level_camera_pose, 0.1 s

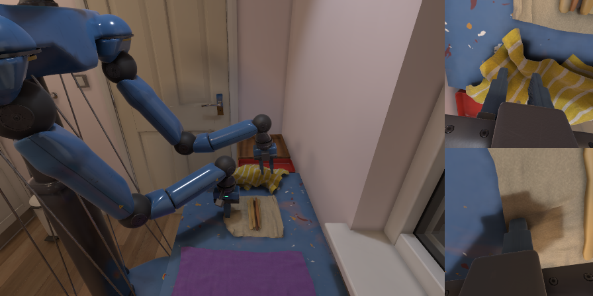R -11 670 676, 0 100 0, 100 0 -9, 0. L 167 586 839, 13 99 -1, -99 13 9, 30. Base. Camera 1504, -2 48 87, 100 5 0
R497668419500600500600500491000 L542647460513599499401513509030 B500500500

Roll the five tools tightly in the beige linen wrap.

R496668419500600500600500491001
